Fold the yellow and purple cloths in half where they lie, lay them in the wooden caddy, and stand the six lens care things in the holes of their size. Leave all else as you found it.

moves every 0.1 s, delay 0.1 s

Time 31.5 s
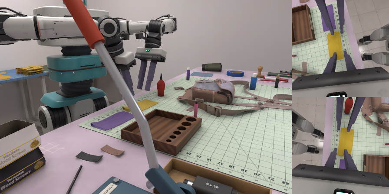C517 R482557446520594527581500441030e397495406 L497557465480594472419500559030e530488556

hold
R500506501 L500506501
R498516503 L499516503500501500500
R497522504500501500500 L498522504
R498523504500502500500 L498523503500501500500
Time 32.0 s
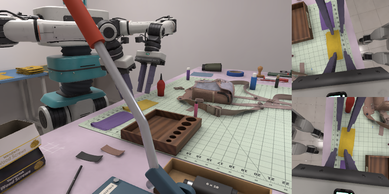C517 R482561447520594527581500441030e396497405 L496561466480594473420500560030e530489557

R498519504 L499519502
R499514502 L500514501
R500509500500500500493 L501509500500500500493
R502504498 L502504499
R503502497500500500485 L503501498500500500485
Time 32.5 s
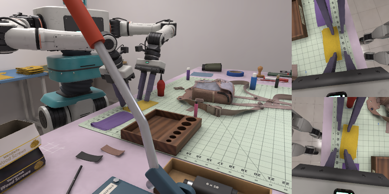C517 R481569448521594527580500440026e396501406 L496569467480594473420500560030e530493557

R503502498 L503501497
R502502498500500501494 L503501498500500500479
R502502497 L502501498
R503502497500500500495 L503501498500500500495
R503502497 L503501498
